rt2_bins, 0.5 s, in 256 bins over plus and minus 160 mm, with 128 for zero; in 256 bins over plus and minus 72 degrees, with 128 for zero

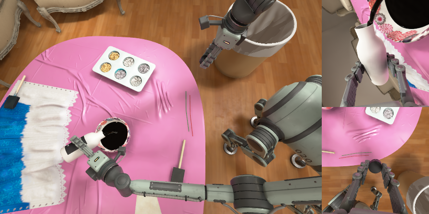R 546 207 237, 18 16 -97, 54 -84 -4, 35. L 620 752 132, 90 29 -31, -37 17 -91, 55. Camera 361 547 732, 28 -19 -94, -63 -77 -4

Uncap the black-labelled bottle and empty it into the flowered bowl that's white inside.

0 128 128 128 128 128 128 202 133 122 135 144 134 123 156
